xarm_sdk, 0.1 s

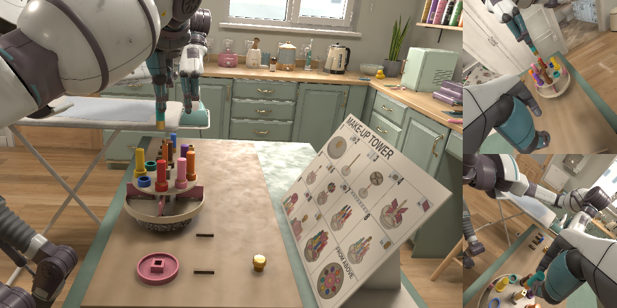R 597 -32 1136, 1 0 -100, -40 92 0, 5, tips 21 38 153, 24 73 154, 9 55 79. L 567 227 1060, 0 1 -100, -40 92 1, 19, tips 21 -30 153, 22 -86 155, 8 -55 93. Camera 907 -739 1343, -19 90 -39, 97 23 7
right.set_servo_cartesian([597.0, -32.3, 1136.0, -179.8, 0.5, -156.7])
right.set_gripper_position(37)
right.move_thumb(21.2, 38.4, 152.7)
right.move_index(24.0, 73.1, 154.4)
right.move_middle(9.0, 55.0, 79.4)
left.set_servo_cartesian([566.7, 227.2, 1059.9, 179.5, -0.1, -156.7])
left.set_gripper_position(139)
left.move_thumb(21.5, -30.4, 153.1)
left.move_index(22.4, -85.8, 154.7)
left.move_middle(8.3, -54.5, 92.7)

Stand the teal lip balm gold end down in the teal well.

right.set_servo_cartesian([565.2, -9.3, 1114.0, -180.0, -0.5, -151.7])
right.set_gripper_position(0)
right.move_thumb(22.3, 47.5, 150.4)
right.move_index(25.1, 63.8, 151.6)
right.move_middle(9.0, 55.1, 79.2)
left.set_servo_cartesian([566.5, 227.2, 1059.7, 179.6, -0.1, -156.7])
left.move_thumb(21.6, -30.2, 153.1)
left.move_index(22.1, -85.5, 154.6)
left.move_middle(8.3, -54.7, 92.8)
